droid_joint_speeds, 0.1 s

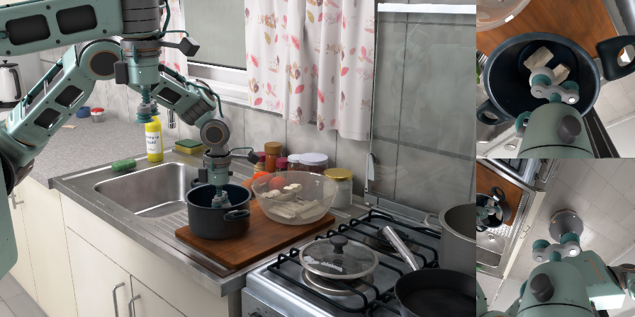R joints 154 -12 28 61 -68 -92 99, 456 50 383, 0 0 -100, 0 -100 0, 40. L joints 137 -8 -33 101 -36 -37 -10, 538 355 82, 0 -1 -100, -21 -98 1, 0. Torso joints 642. Camera 679 -817 603, -7 94 -32, 100 7 -3

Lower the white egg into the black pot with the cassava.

[0.00, -0.01, -0.01, 0.00, -0.01, 0.01, 0.00, 0.00, -0.07, 0.00, 0.01, 0.01, 0.01, 0.08, -0.01, 1.00, 0.002]
